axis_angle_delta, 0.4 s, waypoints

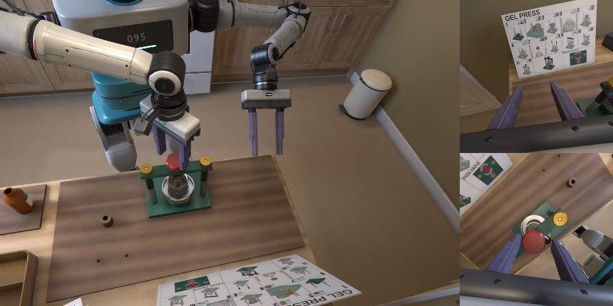R 450 -14 271, 1 -1 -100, -88 -48 0, 64. L 517 236 255, 74 -24 -62, -31 -95 0, 59. Base. Camera 840 -124 860, -48 35 -81, 44 89 12

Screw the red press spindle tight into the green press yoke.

right position: -0.6 -5.2 2.4; rotation: -0.28 -0.33 0.90 34.5
left position: 0.0 0.0 0.0
base: 0.0 0.0 0.0
